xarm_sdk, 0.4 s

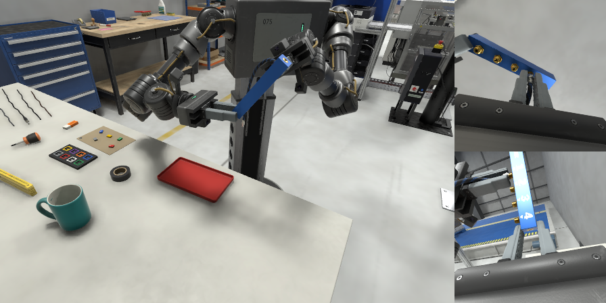R 584 -296 300, 64 76 10, 76 -64 -4, 24. L 605 -223 392, 77 -64 -5, 52 57 63, 12. Camera 1089 -442 560, -79 21 -57, 23 97 3
right.set_servo_cartesian([584.4, -295.8, 299.7, -22.4, -83.8, -107.8])
right.set_gripper_position(189)
left.set_servo_cartesian([605.3, -223.1, 391.6, 94.7, 50.8, 53.7])
left.set_gripper_position(92)

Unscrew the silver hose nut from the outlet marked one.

right.set_servo_cartesian([584.4, -294.8, 300.1, -20.5, -84.1, -109.6])
right.set_gripper_position(1)
left.set_servo_cartesian([604.9, -224.3, 392.4, 94.7, 50.8, 53.7])
left.set_gripper_position(208)
